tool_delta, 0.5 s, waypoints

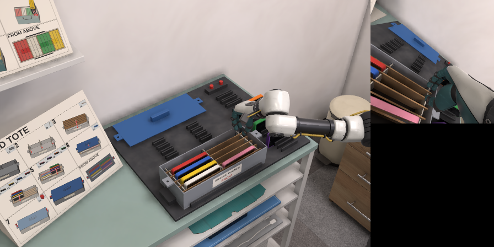R 181 981 1068, -4 100 7, -56 -8 83, 18, tips 16 30 124, 24 63 125, 7 63 125, -10 41 62, -21 39 57. Base. Camera 1106, -1 67 75, 100 1 0

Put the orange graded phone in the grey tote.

R349639528500500498499t499501501i500500500m501499500r500500504l500500502 B500500500
